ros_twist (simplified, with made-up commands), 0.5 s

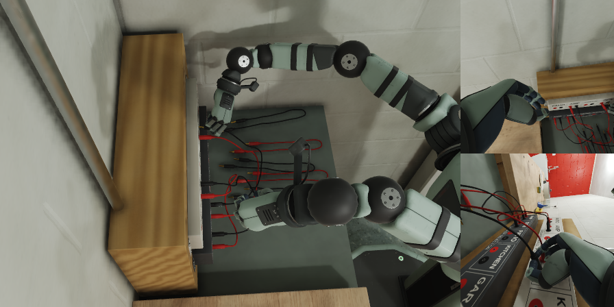R 659 -328 267, 56 15 -81, -1 98 17, 2, tips 14 28 90, 16 48 92, 5 38 52, -9 36 47. L 585 25 587, 4 -61 -79, -92 -33 20, 9, tips 13 -29 105, 18 -50 105, 3 -50 105, -10 -51 102. Base. Camera 639 380 1363, -2 -50 -87, -100 6 -1

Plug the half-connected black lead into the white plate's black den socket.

right_twist: {linear: {x: 0.008, y: -0.003, z: 0.014}, angular: {x: 0.00, y: 0.00, z: 0.00}}
right_gripper: {position: 0.000}
right_thumb: {thumb_x: 0.000, thumb_y: 0.000, thumb_z: 0.000}
right_index: {index_x: 0.000, index_y: 0.000, index_z: 0.000}
right_middle: {middle_x: 0.000, middle_y: 0.000, middle_z: 0.000}
right_ring: {ring_x: 0.000, ring_y: 0.000, ring_z: 0.000}
left_twist: {linear: {x: 0.000, y: 0.000, z: 0.000}, angular: {x: 0.00, y: 0.00, z: 0.00}}
left_gripper: {position: 0.009}
left_thumb: {thumb_x: 0.000, thumb_y: 0.000, thumb_z: 0.000}
left_index: {index_x: 0.000, index_y: 0.000, index_z: 0.000}
left_middle: {middle_x: 0.000, middle_y: 0.000, middle_z: 0.000}
left_ring: {ring_x: 0.000, ring_y: 0.000, ring_z: 0.000}
cmd_vel: {linear: {x: 0.000, y: 0.000}, angular: {z: 0.000}}
